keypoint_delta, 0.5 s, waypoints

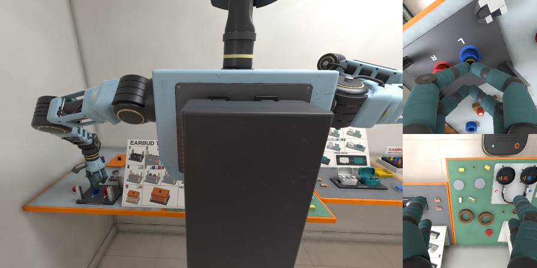R 448 210 678, 0 100 0, -100 0 4, 112, tips 19 -66 131, 19 66 131, -19 66 131, -19 -66 131. L -496 532 756, 1 100 3, -84 0 54, 0, tips 19 8 129, 19 -7 129, -19 -6 130, -19 5 130. Base. Camera 590, 0 35 94, 100 0 0

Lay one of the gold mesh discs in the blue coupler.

R500500500i500500500 L499502500t500503501i500498500m500499499r500502499 B500500500
